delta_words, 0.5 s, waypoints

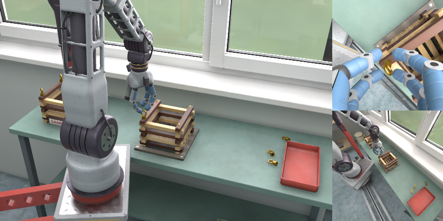R -92 693 1181, 0 100 0, 84 0 54, 14, tips 18 -15 147, 18 15 146, -18 15 147, -18 -15 146. Base. Camera 1584, 0 52 86, 100 0 0

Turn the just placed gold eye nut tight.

R left 7 near 19 ccw 70 close 1i500500500m500500500r500500500 B500500500
